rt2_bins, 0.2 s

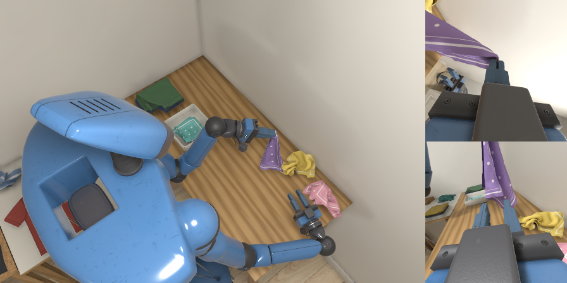R 528 -215 1018, 20 98 7, 98 -20 0, 28. L 546 -28 1229, 79 -52 -34, 28 -19 94, 2. Base. Camera -26 -515 2378, 28 44 -85, 80 -60 -5

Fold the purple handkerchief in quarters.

0 129 130 127 129 128 130 180 128 128 128 128 128 128 255 128 128 128
